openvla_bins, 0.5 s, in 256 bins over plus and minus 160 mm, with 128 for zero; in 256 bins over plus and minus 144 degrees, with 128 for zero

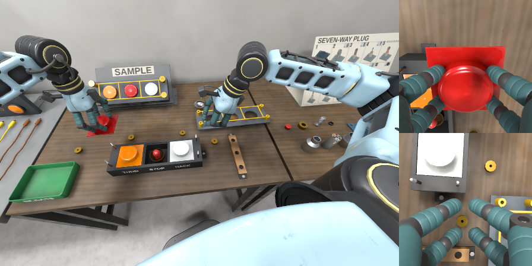R 37 -42 503, -37 54 76, -18 -84 52, 7, tips 18 -11 131, 19 11 131, -19 11 131, -19 -11 131. L -333 -38 500, 1 60 80, -11 -79 60, 42, tips 19 29 131, 19 -29 131, -19 -29 131, -19 29 131. Base. Camera 529, 0 -60 -80

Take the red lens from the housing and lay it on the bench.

128 128 128 128 128 128 16 128 128 128 128 128 128 128 128 128 128 128 128 101 169 199 128 128 128 62 128 128 128 128 128 128 128 128 128 128 128 128 128 128 128
